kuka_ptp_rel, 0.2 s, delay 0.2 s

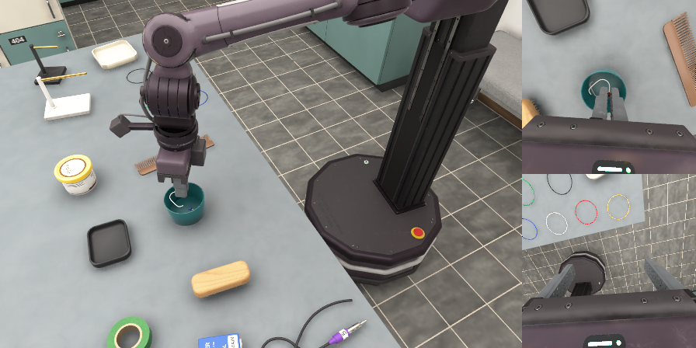R joints -46 141 40 80 -77 35 121, 550 -348 1071, 0 0 -100, 0 -100 0, 110. L joints 92 12 -121 28 -71 25 89, 692 255 910, 10 0 -99, -37 -93 -4, 5. Torso joints 730. Camera 698 740 1467, -21 -63 -75, -94 33 -1

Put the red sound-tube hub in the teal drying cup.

R: PTP_REL {A1 0.08, A2 -0.08, A3 0.02, A4 0.15, A5 -0.01, A6 -0.06, A7 0.06}
L: PTP_REL {A1 -2.44, A2 -2.49, A3 -3.89, A4 -4.44, A5 2.25, A6 3.84, A7 0.69}
L: GRIP(4.5)
